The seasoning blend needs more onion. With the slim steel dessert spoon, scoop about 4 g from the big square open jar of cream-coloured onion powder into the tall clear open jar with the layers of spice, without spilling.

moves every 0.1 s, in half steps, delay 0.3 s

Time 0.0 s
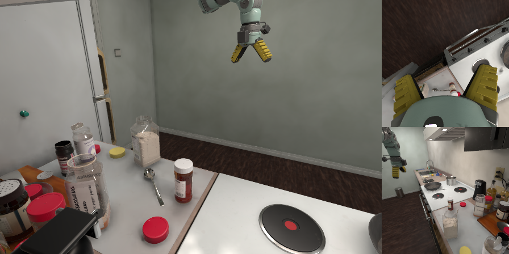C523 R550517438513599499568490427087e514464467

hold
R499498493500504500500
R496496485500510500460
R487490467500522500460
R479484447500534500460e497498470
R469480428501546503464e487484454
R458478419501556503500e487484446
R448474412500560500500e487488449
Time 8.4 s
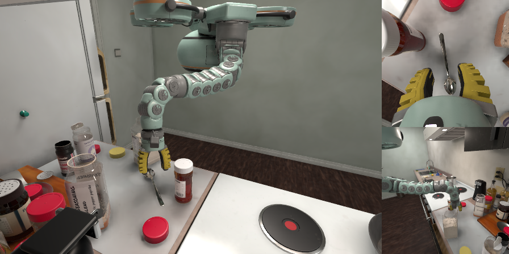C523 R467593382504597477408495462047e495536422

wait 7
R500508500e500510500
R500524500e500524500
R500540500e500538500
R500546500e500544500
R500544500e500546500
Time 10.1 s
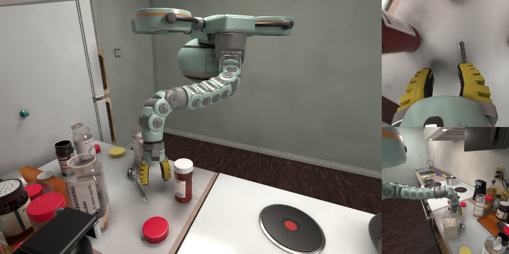C523 R467604382504597477408495462047e495548422

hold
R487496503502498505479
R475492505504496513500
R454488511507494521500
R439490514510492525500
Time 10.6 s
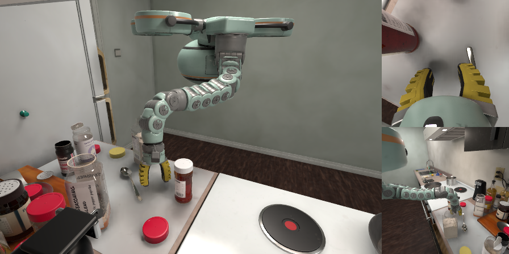C523 R467604382504597477408495462047e495547422

R428496518508492524500
R432504515505494521500
R453520514504496513500
R474528507
R493528501501498503500
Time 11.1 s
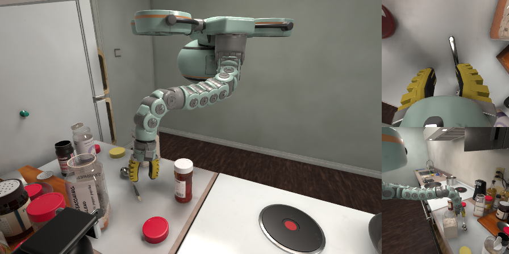C523 R454602385487598483413481455031e491545420

R497524501
R502516501
R499508502
R500504500
hold
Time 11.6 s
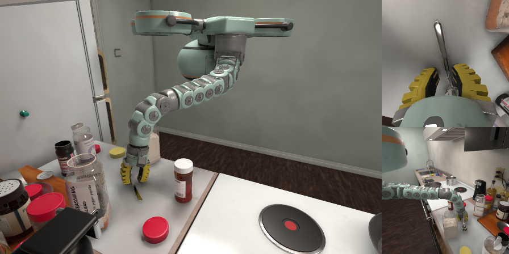C523 R449608386483597485414478453028e488546420

hold
R498504499500500500478
R496506498
hold
hold
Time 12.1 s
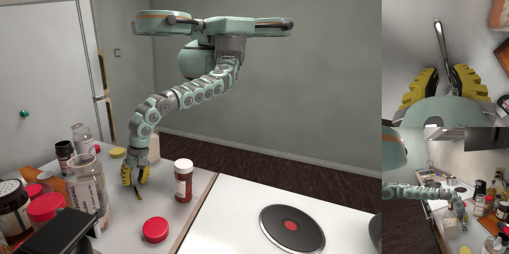C523 R449608387483597485414478453028e488546420

hold
hold
hold
hold
R501502498500496500500
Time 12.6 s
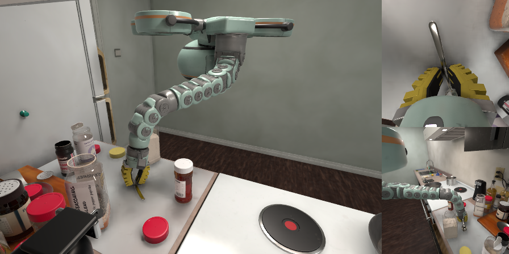C523 R448609386483597485414478453007e487545420

R502502496500490500500
R504502496502480501500
R506502496502472501500
R508502497502466501500
R510502498503462499500
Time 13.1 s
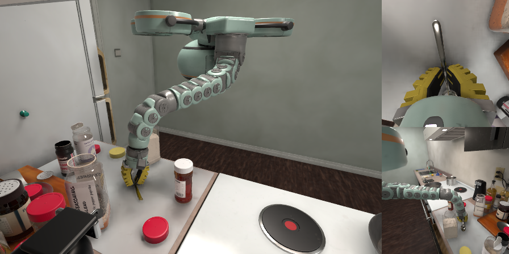C523 R448609386484597485416478450006e487546420

R513500502504462497500
R514500507504462496500
R514500512504464497500
R516500512504464496500
R520502514505464494500
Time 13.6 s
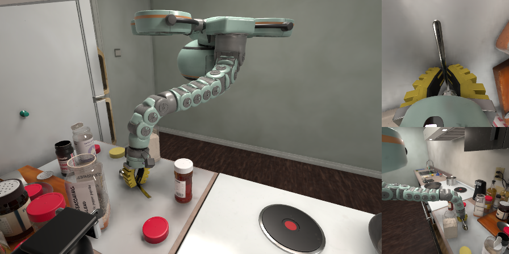C523 R451609386489598484435481426007e486549422

R521500515507464495500
R524500519506466496500
R529500519508466497500
R530502520508466497500
R533500514508466497500
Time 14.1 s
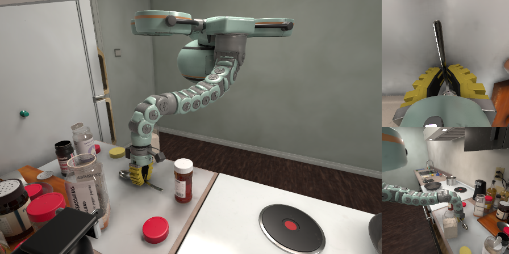C523 R455609389497599486461486409006e486554426

R535502515509470500500
R533502510507474504500
R524500505504482504500
R514502503504488502500
R506500501
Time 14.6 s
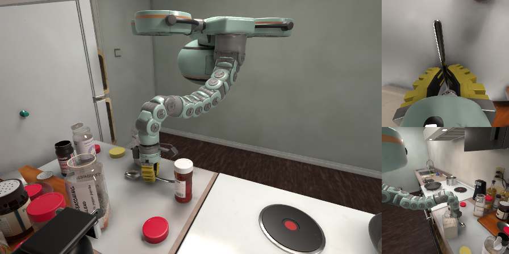C523 R464609394501600493488493401007e491559429

R504500500500498500500
hold
hold
R497502501500500500514
hold
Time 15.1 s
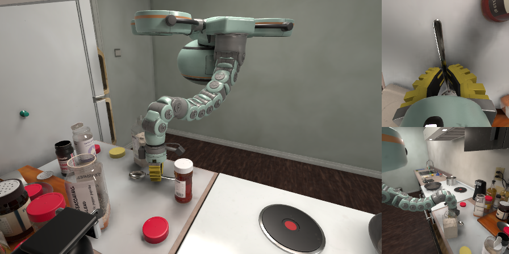C523 R467609394499600494496494400007e492561429

hold
R500500500
hold
hold
hold
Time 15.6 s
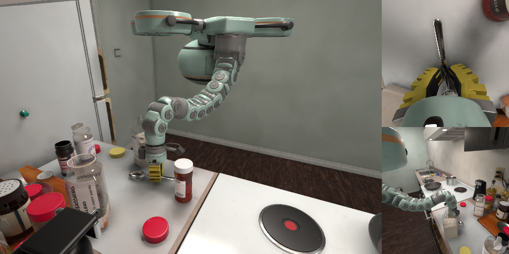C523 R466609394499600494496494400022e492561429

hold
R507498499
R513494500503500499500
R524490501505500498500
R530488502507502499500
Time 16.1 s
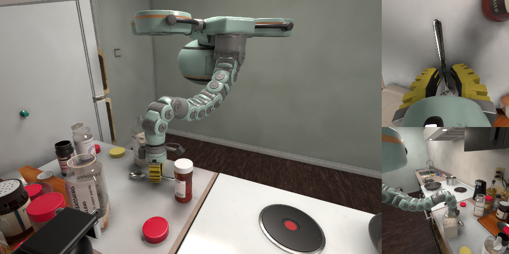C523 R467609394499600494496494400022e492561429

R530490504
R527496509504500500500
R521500515
R517498515504500500500
R512498513
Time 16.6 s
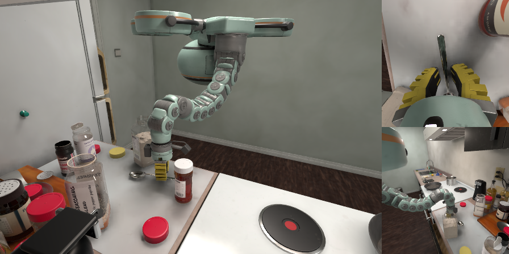C523 R473606395500600498495498400022e495561430

hold
R503500504
hold
hold
hold
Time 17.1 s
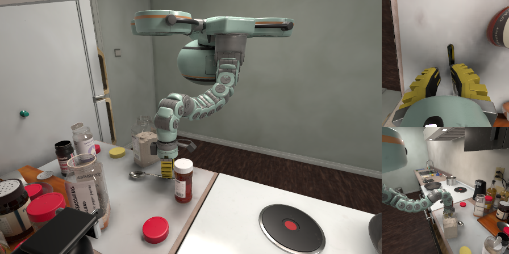C523 R476606398500600500495500400022e495560433

R491502500500502500500
R486504502500506500500
R487502503e501484498
Re502486501
R500502500
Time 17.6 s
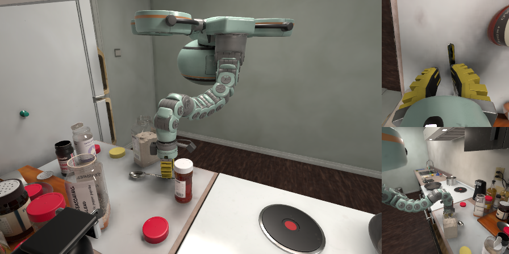C523 R475607398500600500494500400022e495560433

R499510497
R501514498e506498492
R502510496e509494491
R502510496e511492487
R502508496e507496486
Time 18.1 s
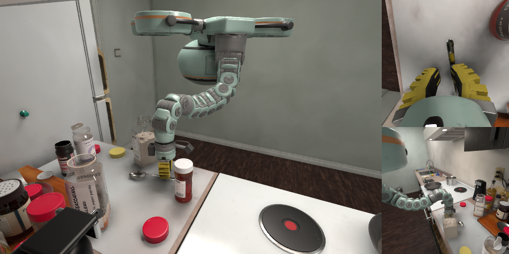C523 R474608397500600500493500400022e496558432

Re509494491
R502500501
R501496503
R500494500
R499496488493500501500
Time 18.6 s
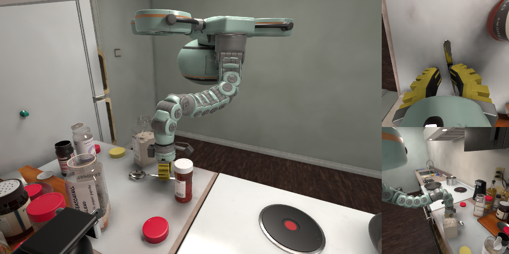C523 R474608397500600500493500400020e498556430

R498498477486500502500
R497504483481500502500
R499510493482500500500
R499516502482500500500
R501516503484500501500
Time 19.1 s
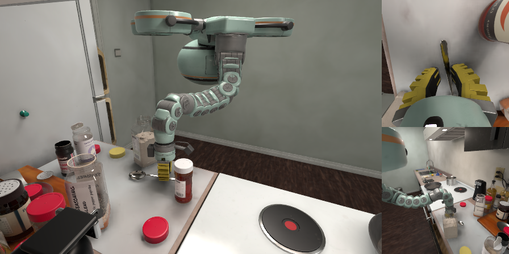C523 R474607393499600492493492401022e497557432

R501510503488500501500
R502508501496500500500
R502510501
hold
R502510501498500499477
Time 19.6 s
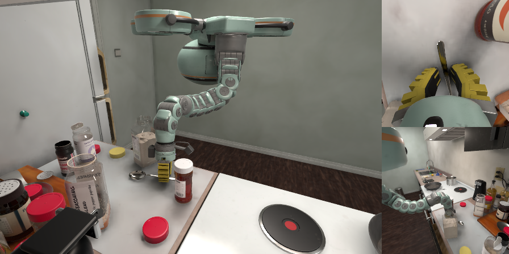C523 R474609394498598481493481402022e494560440

hold
hold
hold
R502508501
hold
hold
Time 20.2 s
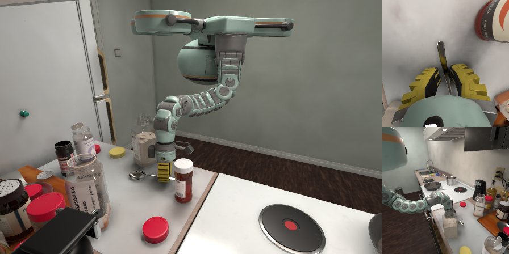C523 R474609394499598482493482402017e494560440

hold
hold
hold
hold
R503506504503500499500
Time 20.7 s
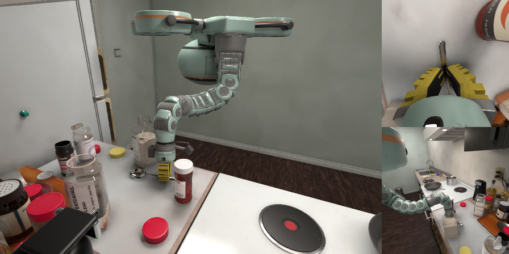C523 R474609394498598480493480402005e494560440

hold
R501504503
R501504503
hold
hold
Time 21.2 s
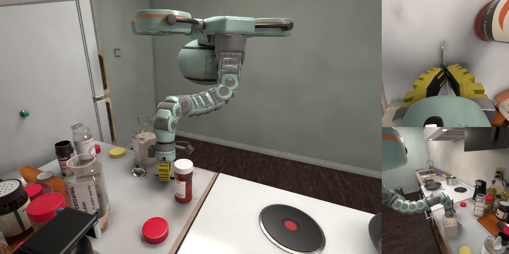C523 R474609393499598480493480402002e494560440

R501502503
hold
R501500503
R501498503
R500494500
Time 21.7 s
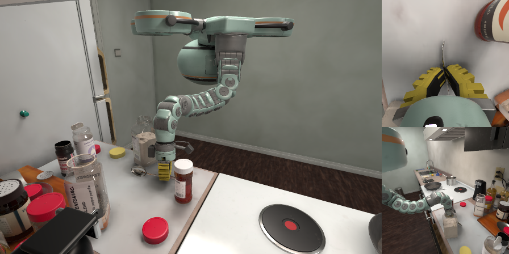C523 R474609394499598480493480402001e494560440

R500492500
hold
R500498500
hold
hold
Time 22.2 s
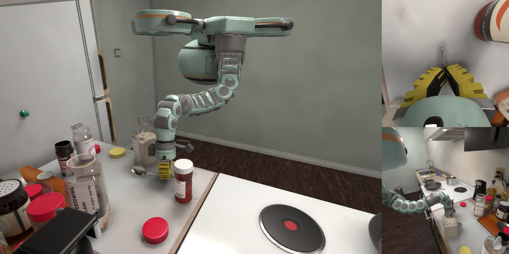C523 R474607394499598481493481402001e494559440

R500496500
R500486500e496494500
R500472500e497478501
R498460499e498462499
R498450499e498452499
R500442500e497448501
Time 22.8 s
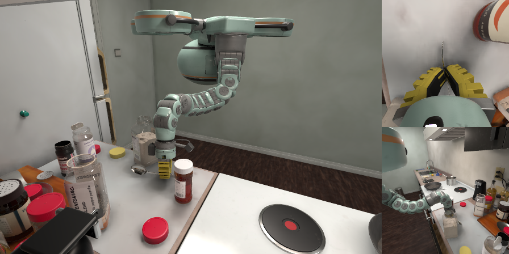C523 R474606394499598481493481402001e494557440

R500444500e497448501
R500450500e500450500
R500454500e502452501
R500452500e500452500
R500454500e500454500
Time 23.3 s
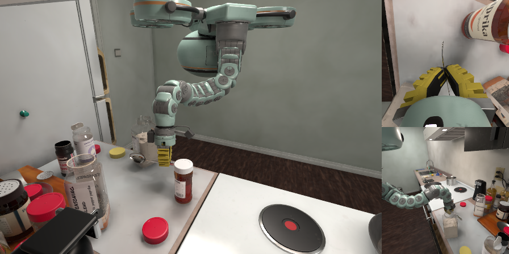C523 R474592394499598481493481402001e493545440

R500456500e500454500
R500454500e500454500
R500454500e500454500
R500456500e500456500
R500464500e503458499
